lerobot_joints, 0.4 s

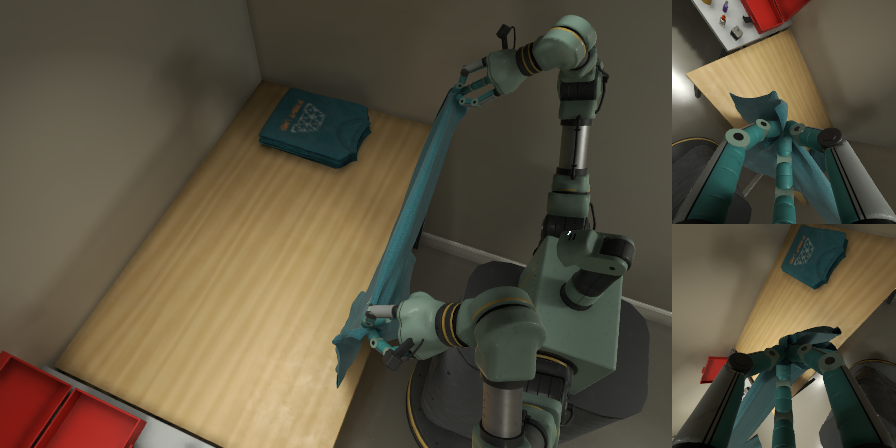R joints 161 46 -93 91 -121 133 -2, 380 -288 565, 71 0 -70, -70 1 -71, 3, tips 0 -6 147, 7 7 146, -11 6 146. L joints 159 47 -91 90 -123 135 -6, 386 298 566, 71 -1 -70, 70 -1 71, 2, tips 0 7 146, 7 -7 146, -9 -5 143. Torso joints 266. Base. Camera 322 569 1297, 22 -50 -84, -93 -36 -3
{"right_j1.pos": 161.2, "right_j2.pos": 46.4, "right_j3.pos": -93.3, "right_j4.pos": 91.0, "right_j5.pos": -120.7, "right_j6.pos": 133.2, "right_j7.pos": -1.9, "right_grip.pos": 2, "right_thumb_x.pos": 0.0, "right_thumb_y.pos": -6.0, "right_thumb_z.pos": 146.6, "right_index_x.pos": 6.7, "right_index_y.pos": 6.8, "right_index_z.pos": 145.8, "right_middle_x.pos": -11.0, "right_middle_y.pos": 5.6, "right_middle_z.pos": 145.6, "left_j1.pos": 159.3, "left_j2.pos": 47.3, "left_j3.pos": -91.1, "left_j4.pos": 89.6, "left_j5.pos": -123.4, "left_j6.pos": 134.9, "left_j7.pos": -6.0, "left_grip.pos": 1, "left_thumb_x.pos": 0.0, "left_thumb_y.pos": 7.4, "left_thumb_z.pos": 146.2, "left_index_x.pos": 7.3, "left_index_y.pos": -6.7, "left_index_z.pos": 146.2, "left_middle_x.pos": -8.6, "left_middle_y.pos": -4.7, "left_middle_z.pos": 143.2, "t1.pos": 265.9, "forward.pos": 0.0, "left.pos": 0.0, "turn_left.pos": 0.0}

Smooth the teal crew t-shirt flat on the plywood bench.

{"right_j1.pos": 160.8, "right_j2.pos": 46.3, "right_j3.pos": -93.3, "right_j4.pos": 90.8, "right_j5.pos": -120.8, "right_j6.pos": 132.9, "right_j7.pos": -1.9, "right_grip.pos": 25, "right_thumb_x.pos": 0.0, "right_thumb_y.pos": 22.5, "right_thumb_z.pos": 125.0, "right_index_x.pos": -24.7, "right_index_y.pos": -14.5, "right_index_z.pos": 114.8, "right_middle_x.pos": 23.3, "right_middle_y.pos": -13.2, "right_middle_z.pos": 116.1, "left_j1.pos": 158.8, "left_j2.pos": 47.2, "left_j3.pos": -91.1, "left_j4.pos": 89.4, "left_j5.pos": -123.5, "left_j6.pos": 134.6, "left_j7.pos": -6.1, "left_grip.pos": 22, "left_thumb_x.pos": 0.0, "left_thumb_y.pos": -21.5, "left_thumb_z.pos": 125.9, "left_index_x.pos": -25.7, "left_index_y.pos": 14.8, "left_index_z.pos": 115.1, "left_middle_x.pos": 18.7, "left_middle_y.pos": 10.7, "left_middle_z.pos": 119.4, "t1.pos": 265.9, "forward.pos": -35.5, "left.pos": -3.0, "turn_left.pos": 0.0}
